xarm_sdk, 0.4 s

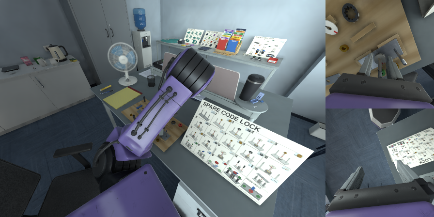R 461 -164 461, 0 0 -100, 0 100 0, 94. L 336 446 36, 0 0 -100, -52 -86 0, 39. Base. Head 56 42. Camera 97 70 627, 42 62 -67, 83 -56 0
right.set_servo_cartesian([461.1, -164.5, 461.4, 180.0, 0.1, 180.0])
right.set_gripper_position(850)
left.set_servo_cartesian([335.5, 445.8, 35.8, -179.9, 0.1, -31.1])
left.set_gripper_position(353)
base.move(0.0, 0.0, 0.0)
head.move(56.1, 41.9)

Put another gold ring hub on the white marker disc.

left.set_servo_cartesian([335.2, 445.1, 59.6, -179.9, 0.0, -31.1])
